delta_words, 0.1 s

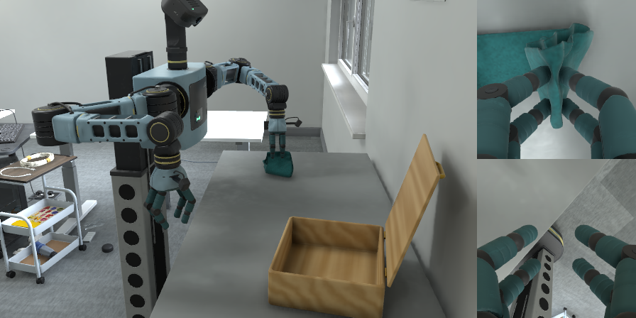R -166 497 1021, 0 100 0, -83 0 -56, 33, tips 19 -25 131, 19 25 131, -19 24 131, -19 -24 131. L 137 557 1677, 1 99 -14, -1 -14 -99, 2, tips 18 7 132, 19 -11 132, -19 -9 132, -19 10 133. Base. Camera 639, 0 32 95, 100 1 0

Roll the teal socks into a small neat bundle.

R right 0 open 1t500499500i500500500m500501500r500500500 L right 3 down 13 away 20 tipnear 8 ccw 10 close 2t501469479i500543468m500541468r500459466 B500500500
